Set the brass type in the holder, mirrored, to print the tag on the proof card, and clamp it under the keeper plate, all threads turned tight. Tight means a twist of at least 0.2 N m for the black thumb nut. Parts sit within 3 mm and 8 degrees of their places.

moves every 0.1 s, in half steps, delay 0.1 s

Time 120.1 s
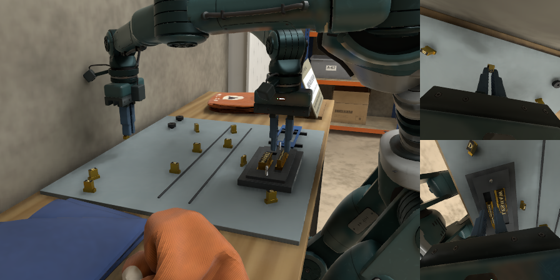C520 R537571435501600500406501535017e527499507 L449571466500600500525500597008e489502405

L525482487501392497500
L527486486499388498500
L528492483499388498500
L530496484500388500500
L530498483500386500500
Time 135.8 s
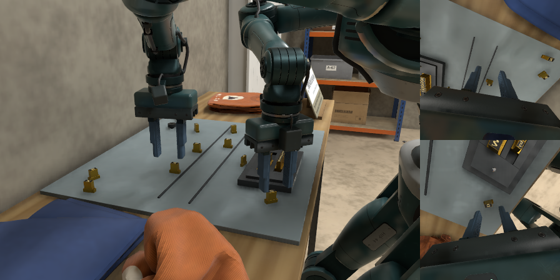C520 R529577402499600500593501536039e528507475 L479568419500600500403500523039e488486350

hold
R496508501500500500487
R496516501500498500500
R496522501
R498520501500498500500
R500516500
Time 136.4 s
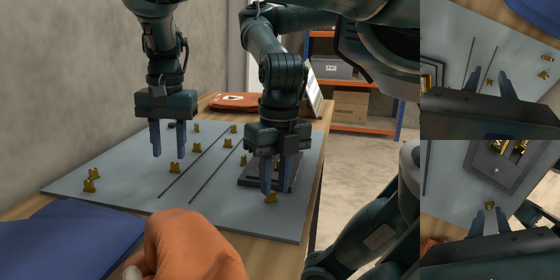C520 R528580402499600500593501537026e528509475 L479568419500600500403500522039e489486350

R502510499500498500500
hold
R500502500500500500487
hold
hold
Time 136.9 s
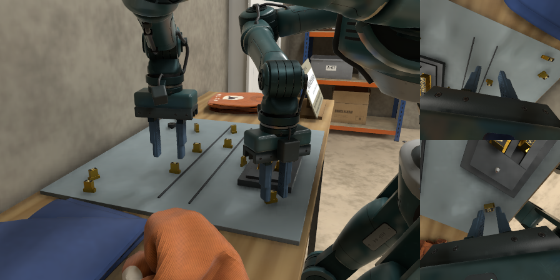C520 R528582402499600500593501538023e528510475 L479568419500600500403500522039e489486350

hold
hold
R500500500500500500495
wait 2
R500474500
R501450502500496500500
R500444504500482500500
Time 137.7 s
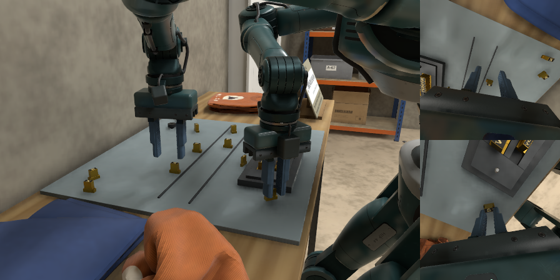C520 R528579402499600500593501538016e528509475 L479568419500600500403500522039e489486350

R500456511502462499500
R501466519500432500500
R502474527500406500500
R502482535500392500500
R501488538500388500500
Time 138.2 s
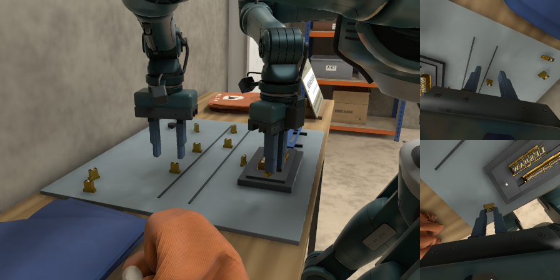C520 R528569407499600500559501581016e528501480 L479568419500600500403500522039e489486350

R502492540500388500500
R502496540500388500500
R503500542502388499500
R503500542502388499500
R503500542500388500500
